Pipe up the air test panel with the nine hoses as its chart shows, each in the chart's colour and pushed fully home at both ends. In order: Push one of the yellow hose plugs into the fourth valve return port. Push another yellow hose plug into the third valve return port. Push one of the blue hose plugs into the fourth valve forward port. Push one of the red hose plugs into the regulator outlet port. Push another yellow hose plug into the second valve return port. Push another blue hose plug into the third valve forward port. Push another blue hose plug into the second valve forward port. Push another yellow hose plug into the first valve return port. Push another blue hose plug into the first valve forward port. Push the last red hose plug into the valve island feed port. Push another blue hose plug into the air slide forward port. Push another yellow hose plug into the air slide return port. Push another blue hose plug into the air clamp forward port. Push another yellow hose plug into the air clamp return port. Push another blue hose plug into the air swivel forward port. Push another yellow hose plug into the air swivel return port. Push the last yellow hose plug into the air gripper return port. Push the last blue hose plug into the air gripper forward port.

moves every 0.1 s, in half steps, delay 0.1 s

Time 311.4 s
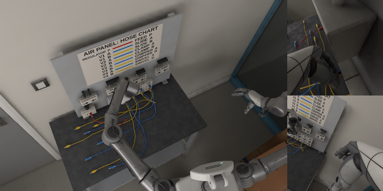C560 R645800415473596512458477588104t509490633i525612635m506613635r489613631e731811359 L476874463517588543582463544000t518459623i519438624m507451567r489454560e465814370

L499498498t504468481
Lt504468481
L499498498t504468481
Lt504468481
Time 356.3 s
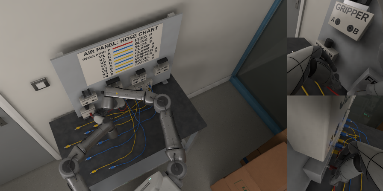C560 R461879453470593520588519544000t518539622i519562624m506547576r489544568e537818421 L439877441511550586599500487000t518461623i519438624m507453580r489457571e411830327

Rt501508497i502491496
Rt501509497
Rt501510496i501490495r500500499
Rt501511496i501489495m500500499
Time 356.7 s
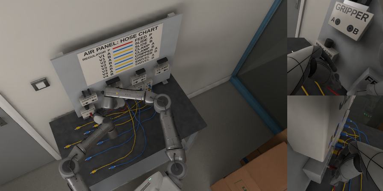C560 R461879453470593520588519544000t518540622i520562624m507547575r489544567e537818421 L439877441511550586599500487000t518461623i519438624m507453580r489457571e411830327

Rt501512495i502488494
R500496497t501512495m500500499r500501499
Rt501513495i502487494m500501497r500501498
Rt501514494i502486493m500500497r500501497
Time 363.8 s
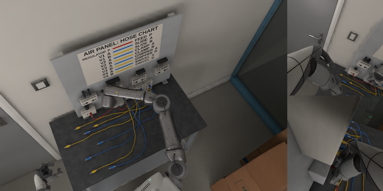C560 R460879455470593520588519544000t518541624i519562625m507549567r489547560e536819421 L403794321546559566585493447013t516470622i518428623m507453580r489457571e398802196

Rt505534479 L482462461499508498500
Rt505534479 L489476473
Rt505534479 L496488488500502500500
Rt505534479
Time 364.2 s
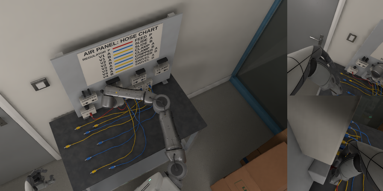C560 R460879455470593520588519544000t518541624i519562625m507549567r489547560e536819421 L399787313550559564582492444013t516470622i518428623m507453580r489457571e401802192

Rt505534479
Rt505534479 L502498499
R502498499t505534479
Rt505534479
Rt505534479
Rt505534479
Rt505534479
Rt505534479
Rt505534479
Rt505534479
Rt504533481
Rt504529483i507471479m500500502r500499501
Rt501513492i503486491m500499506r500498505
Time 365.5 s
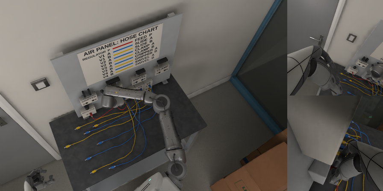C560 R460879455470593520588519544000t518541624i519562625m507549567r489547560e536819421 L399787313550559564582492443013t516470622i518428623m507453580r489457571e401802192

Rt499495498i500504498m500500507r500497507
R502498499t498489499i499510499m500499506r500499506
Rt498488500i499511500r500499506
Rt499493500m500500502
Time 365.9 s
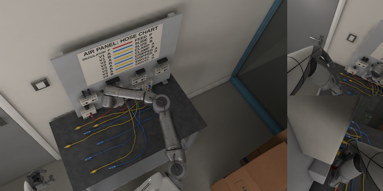C560 R460879455470593520588519544008t517534622i518568623m507547575r489544568e536819421 L399787313550559564582492443013t516470622i518428623m507453580r489457571e401802192

Ri500501500m500500505
hold
hold
hold
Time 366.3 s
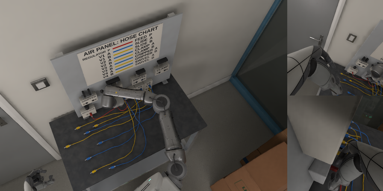C560 R460879455470593519588519544013t516530622i518572623m507547580r489543571e536819421 L399787313550559564582492443013t516470622i518428623m507453580r489457571e401802192

R503496498
R505494496
R508488491500498500500
R512482486
R516474475503494500500
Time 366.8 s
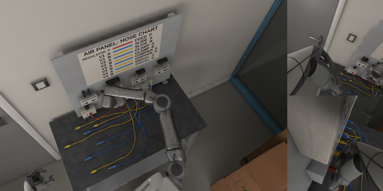C560 R461877453470593519587519545013t516530622i518572623m507547580r489543571e537818421 L399787313550559564582492443013t516470622i518428623m507453580r489457571e401802192

R517468461503490500500
R518468445502484499500
R515472429502476499500
R510476420502470499500e519460492
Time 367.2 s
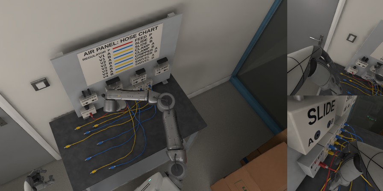C560 R464871444468593519582518554013t516530622i518572623m507547580r489543571e542814421 L399787313550559564582492443013t516470622i518428623m507453580r489457571e401802192

R503480413503466498500e510458490
R497484413503466498500
R493490411503464498500
R490496411502464499500
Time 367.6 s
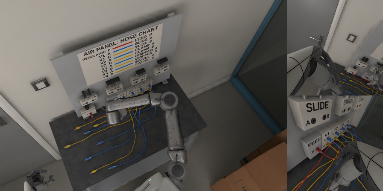C560 R463867425465593513567515573013t516530622i518572623m507547580r489543571e545806420 L399787313550559564582492443013t516470622i518428623m507453580r489457571e401802192

R487498410502464499500
R489502412503464498500
R489504412503464498500
R491506412503466498500
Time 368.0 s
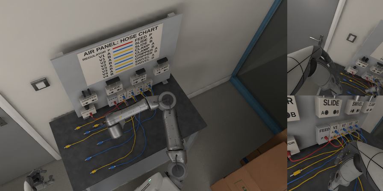C560 R460867405463593506544511589013t516530622i518572623m507547580r489543571e542804419 L399787313550559564582492443013t516470622i518428623m507453580r489457571e401802192

R494508413503466500500
R499512412503464500500
R504516412503464498500
R508518414503464498500
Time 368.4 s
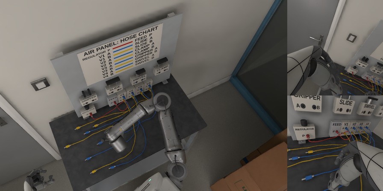C560 R459870385463593500519508598013t516530622i518572623m507547580r489543571e534803417 L399787313550559564582492443013t516470622i518428623m507453580r489457571e401802192

R512520416502464499500e462498487
R518526417502464499500
R520530420504466499500
R520538425504466499500
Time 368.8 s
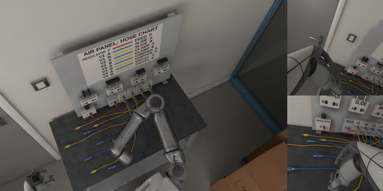C560 R462875367465594493493505600013t516530622i518572623m507547580r489543571e525803414 L399787313550559564582492443013t516470622i518428623m507453580r489457571e401802192

R519546431503468498500
R515550442502472499500
R508548453500478500500
R504540466500486500500
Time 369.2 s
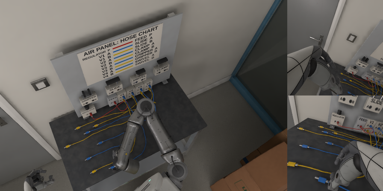C560 R465885352468594488470502596013t516530622i518572623m507547580r489543571e512808410 L399787313550559564582492443013t516470622i518428623m507453580r489457571e401802192

R503528478500492500500
R503516488
hold
hold
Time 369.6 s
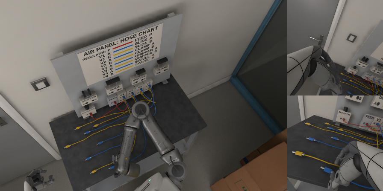C560 R465891348469594487466502594013t516530622i518572623m507547580r489543571e505814408 L399787313550559564582492443013t516470622i518428623m507453580r489457571e401802192

hold
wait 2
R502500503
hold
hold
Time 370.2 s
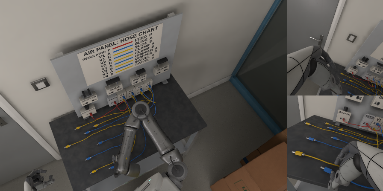C560 R465891348469594487466502594013t516530622i518572623m507547580r489543571e505814408 L399787313550559564582492443013t516470622i518428623m507453580r489457571e401802192

R503498500
hold
R502500499t500502500i500498500
R500506497
R496512495t501510497i502490496m500500497r500500498
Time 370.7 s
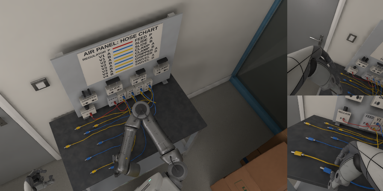C560 R465892348469594486466502594012t516531622i518571623m507547580r489543571e506814408 L399787313550559564582492443013t516470622i518428623m507453580r489457571e401802192

R491518495t500501500i500499500m499500500r500500501
R488524494t500506499i500494499m500500499r500500499
R491524495t499496502i499504502m500500502r500500501
R495520497500498500500
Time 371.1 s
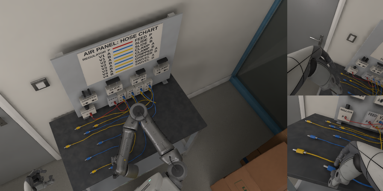C560 R462896347469594486466502594004t517536621i519565622m507547579r489543571e503818407 L399787313550559564582492443013t516470622i518428623m507453580r489457571e401802192

R498514497
R499508498t500499500
hold
hold
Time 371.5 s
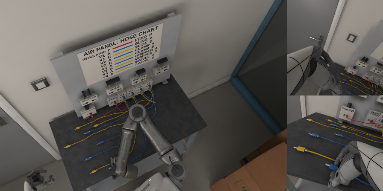C560 R461898347469594486465502594009t517533622i518569623m507547580r489543571e501820406 L399787313550559564582492443013t516470622i518428623m507453580r489457571e401802192

Ri499502501
Rt501503500i500498501
Ri500497501
R502504499t500504500
R503504498500500500500t500504501i500497501
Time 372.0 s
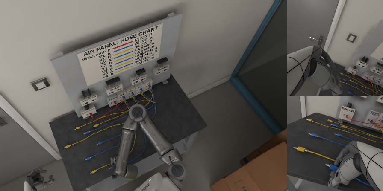C560 R461899347469594487465502594006t517535622i518567623m507547580r489543571e501820406 L399787313550559564582492443013t516470622i518428623m507453580r489457571e401802192

Ri500497501
Rt500504501i500496501
Rt500501500i500500501
R502506499t501513495i502488494m500500498r500500498
Rt503524488i505477486m500500496r500500497
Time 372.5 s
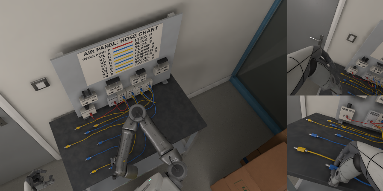C560 R461898347469594487465502594002t518538623i519566624m507547580r489543571e501820406 L399787313550559564582492443013t516470622i518428623m507453580r489457571e401802192

Rt503530484i506472481r500500497
Rt503528486i506475484m500500497r500500497
R502502499t502524489i504478488m500500497r500500497
Rt502520492i504481491m500500497r500500497
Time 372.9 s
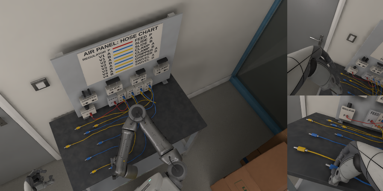C560 R461899347469594487465502594000t518540621i519563621m507547576r489543568e501821406 L399787313550559564582492443013t516470622i518428623m507453580r489457571e401802192

Rt501517494i503484493m500500497r500501497
Rt501513495i502488495m500500497
Rt500510496i501491496m500501499r500501499
R502502499t500506498i499494498m500500501r500500501
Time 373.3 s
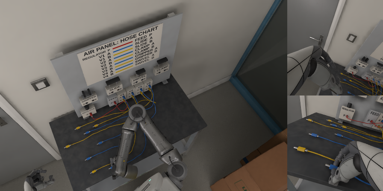C560 R461899347469594487465502594000t518540621i520564622m507547572r489544564e501820406 L399787313550559564582492443013t516470622i518428623m507453580r489457571e401802192

Rt500502500i500498500m500500502r500500502
Rm500500503r500500503
R504500499t500503499m500500503
R504496499t500503499
R501486502500502500500t500503499
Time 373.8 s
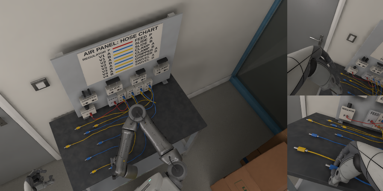C560 R461898347469594487465502594001t518539622i519565623m507547575r489545566e501820406 L399787313550559564582492443013t516470622i518428623m507453580r489457571e401802192

R498472504498504501500t500503499i500496498
R499454508494508502500t500504499
R501440517490512503500t500505499i501496499m500500499r500500499
R507428525487518506500t500505499i501495499m500500497r500500498e562452527
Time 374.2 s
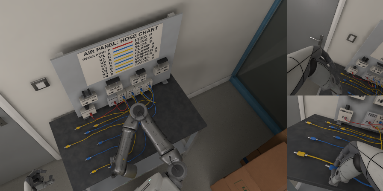C560 R461893348468594486468503595000t518540621i519564622m507547575r489545567e504816407 L399787313550559564582492443013t516470622i518428623m507453580r489457571e401802192

R515420534482522507500t500506498i501494498r500501497e580452526
R522418537481526508500t500508497i501493497m500501497
R528420542479528506500t500509497i501492497
R526424543478528507500t501510496
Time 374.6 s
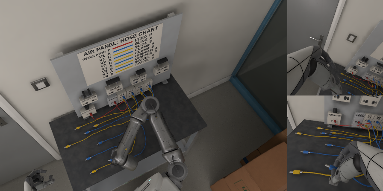C560 R463876354461590480484514598000t518540622i519563623m507547572r489545564e520806413 L399787313550559564582492443013t516470622i518428623m507453580r489457571e401802192

R519426549478530507500t501511496i502490496
R511430555478530507500t501512496i502489495
R506434559478528507500t501512495i502488494
R507440563479528509500t501513494r500500499
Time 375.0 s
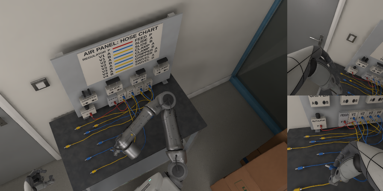C560 R466859365451584476504530595000t518541623i519563623m507548571r489546564e542801418 L399787313550559564582492443013t516470622i518428623m507453580r489457571e401802192

R508444571479530509500t501514494i502487494m500500499
R507452576478530507500t501515494i502486493r500500499
R507462579479528506500t501516493i503486492m500500499r500500499
R506470582481528508500t501516493i503485492m500500499e560510498
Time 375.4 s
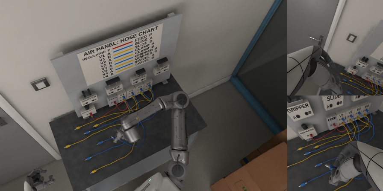C560 R467847380441577474522546586000t518541623i519563623m507548570r489546563e560802419 L399787313550559564582492443013t516470622i518428623m507453580r489457571e401802192

R508476583479530509500t501517492i503484492m500500499r500501499e553510496
R507484586479530509500t501518492i503484491m500500498r500501499
R507490589479530509500t501518492r500501499
R507496589479530509500t501518492r500500499
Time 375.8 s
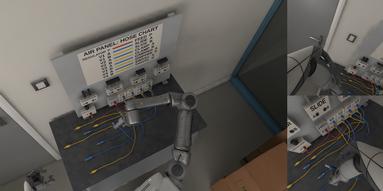C560 R467841399432569476537561571000t518541623i519563623m507548569r489546561e572805419 L399787313550559564582492443013t516470622i518428623m507453580r489457571e401802192

R504500589481530508500t501518492
R505506586481530508500t501518492m500501500
R502510586481530508500t501518491
R499512585481528508500t501518491
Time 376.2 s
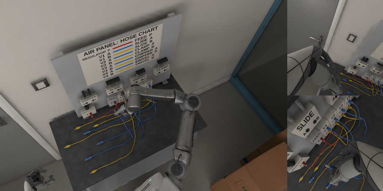C560 R468841419423561482546573550000t518541623i519563623m507548568r489546560e577809419 L399787313550559564582492443013t516470622i518428623m507453580r489457571e401802192

R495514583481526508500t501518492
R490514577485524507500t501518492
R487512567489518506500t501518492
R486508550492512503500t501518491
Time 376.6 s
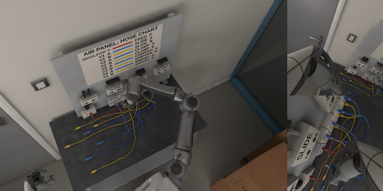C560 R466844437417555489550581529000t518541623i519563623m507549568r489546560e576814420 L399787313550559564582492443013t516470622i518428623m507453580r489457571e401802192

R486504534t501518491
R491500520t501518491
R496498511t501518492
R498498504t501512494i502488494m500500499
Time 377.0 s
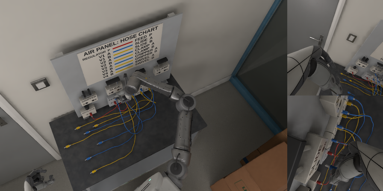C560 R463846446416554491551583524000t518541623i519563623m507549568r489546560e572816421 L399787313550559564582492443013t516470622i518428623m507453580r489457571e401802192

R500498500501502502500t500508497i501493497r500500499
Rt500508497
Rt500508497
Rt500508496
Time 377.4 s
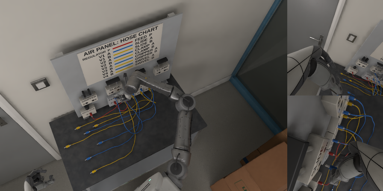C560 R463846447416553492550583524000t518541623i519563624m507549567r489546560e572816422 L399787313550559564582492443013t516470622i518428623m507453580r489457571e401802192

Rt500508496
Rt500508496
Rt500508497
Rt500509497
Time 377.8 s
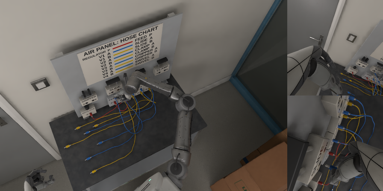C560 R463846447416553492550583524000t518541623i519563623m507549567r489546560e572816422 L399787313550559564582492443013t516470622i518428623m507453580r489457571e401802192

Rt500509497
Rt500509497
Rt500508496
Rt500508496
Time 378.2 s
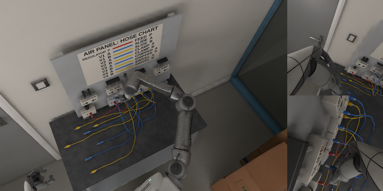C560 R463846447416553492550583524000t518541623i519563624m507549567r489546560e572816422 L399787313550559564582492443013t516470622i518428623m507453580r489457571e401802192

R498496501500498500500t500508496
R497496505t500508497e490494500
R496496511502498499500t500508497
R496496514t500509497
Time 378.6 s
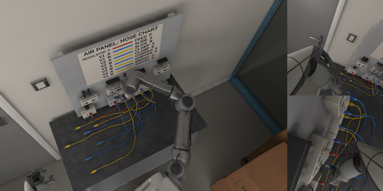C560 R462845448416553491550583524000t518541623i519563624m507549567r489546560e571816422 L399787313550559564582492443013t516470622i518428623m507453580r489457571e401802192

R496498514t500509497
R494498512t500508496
R496498508501500502500t500508496
R498498507t500508496
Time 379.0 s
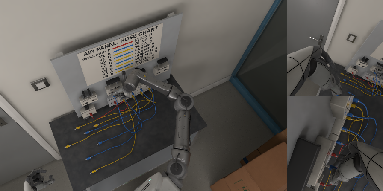C560 R460845451416554491551583525000t518541623i519563624m507549567r489546560e568815422 L399787313550559564582492443013t516470622i518428623m507453580r489457571e401802192

Rt500508497
R500498500t500509496i502492496r500500501
Rt500511495i502490495m500500501
Rt500513494i502488494
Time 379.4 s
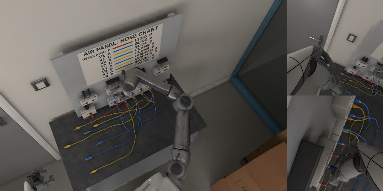C560 R460845452416554491550583525000t518541623i519563623m507549567r489546560e568816422 L399787313550559564582492443013t516470622i518428623m507453580r489457571e401802192

Rt501518492i503484491
R498498501t503527485i506475484
Rt503532482i506471480
Rt504532481i506471479
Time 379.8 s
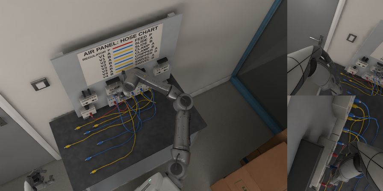C560 R460845452416554491550583525000t518541622i520563623m507549568r489546560e568816422 L399787313550559564582492443013t516470622i518428623m507453580r489457571e401802192

R498498504t504532481
R497498505t504532481
R495498509t504532481
R494498512t504532481
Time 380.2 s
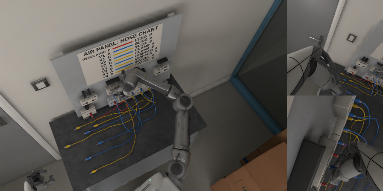C560 R460845452416554491550583525000t518541623i519563623m507549568r489546560e567816422 L399787313550559564582492443013t516470622i518428623m507453580r489457571e401802192

R493498513t504532481
R492500516t504532481
R492500516t504532481
Rt504532481
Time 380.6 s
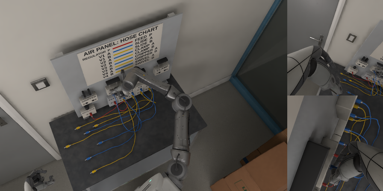C560 R459845454416554491550583525000t518542623i519563623m507549568r489546560e566816422 L399787312550559564582492443013t516470622i518428623m507453580r489457571e401802192

Rt504532481
R500498503t504532481
R502498499t504532481
Rt504532481
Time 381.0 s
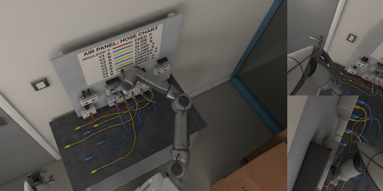C560 R459845454416554491550583525000t518542623i519563623m507549568r489546560e565816422 L399787313550559564582492443013t516470622i518428623m507453580r489457571e401802192

Rt504532481
Rt504532481
Rt504532481
Rt503523488i505478487
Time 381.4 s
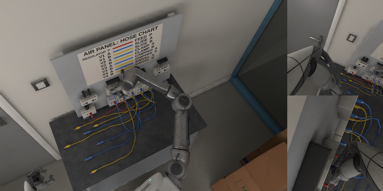C560 R459845454416554492550583525000t518542623i519563623m507549568r489546560e566816422 L399787313550559564582492443013t516470622i518428623m507453580r489457571e401802192

Rt500507497i501493497
Rt500499500i500501500
hold
Rt500499500i500501500
Rt500499500i500501500
Rt500497500i500503500
Rt498491500i499508500m500499504r500499503
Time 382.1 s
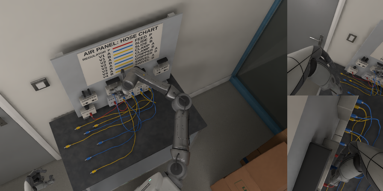C560 R459845454416554492550583525001t518540623i519565623m507549568r489546560e566816422 L399787313550559564582492443013t516470622i518428623m507453580r489457571e401802192

Rt498490500i498510500m500499506r500499506
Rt499494499i499505500m500500506r500499506
Ri500499500m500500506r500499506
Rm500499505r500498505
